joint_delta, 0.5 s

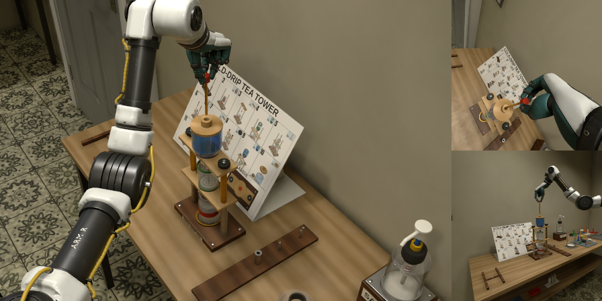R joints 81 2 63 -9 -105 6, 653 -277 478, 1 -4 -100, 97 -23 2, 8, tips 15 36 124, 24 59 125, 6 60 125, -10 43 56, -22 42 51. Torso joints 379. Base. Camera -295 -519 1148, 73 15 -67, 21 -98 0

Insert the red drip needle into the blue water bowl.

R484499508496500497492t500519493i498493497m500487494r500500500l500500500 B500500500
